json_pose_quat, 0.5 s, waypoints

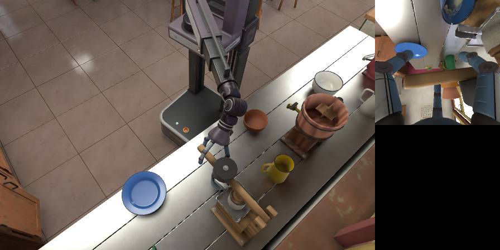R 594 540 222, 64 5 -77, 41 82 39, 98, tips 0 -61 147, 48 27 147, -48 27 147. Camera 981 781 1186, -39 -36 -84, -67 75 -1
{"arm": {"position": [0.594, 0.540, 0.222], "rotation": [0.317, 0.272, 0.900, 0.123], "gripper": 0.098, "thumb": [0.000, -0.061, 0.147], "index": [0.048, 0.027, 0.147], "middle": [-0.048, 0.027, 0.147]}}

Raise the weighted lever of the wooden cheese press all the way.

{"arm": {"position": [0.604, 0.541, 0.200], "rotation": [0.249, 0.295, 0.918, 0.092], "gripper": 0.060, "thumb": [0.000, -0.045, 0.147], "index": [0.028, 0.016, 0.147], "middle": [-0.028, 0.016, 0.147]}}
